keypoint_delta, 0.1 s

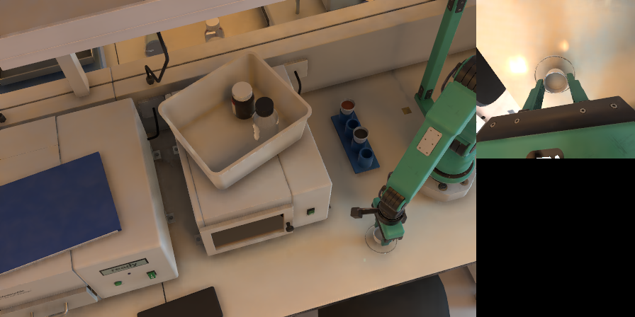R 288 1433 597, 0 100 0, -19 0 98, 44. Camera 1478, -7 86 51, 100 8 0

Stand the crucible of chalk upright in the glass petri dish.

R500501500505500475495500526
